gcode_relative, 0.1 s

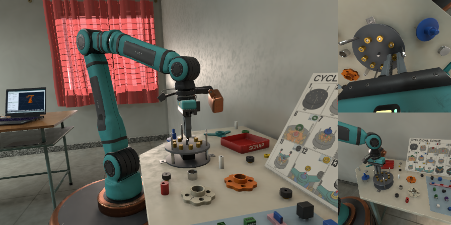R 408 -185 79, 0 0 -100, -28 96 0, 13. Camera 491 -923 282, -19 97 -17, 98 18 -6

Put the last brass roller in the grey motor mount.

G91 G1 X0.1 Y-0.7 Z-1.3 A0.0 B0.0 C0.0 S0.0
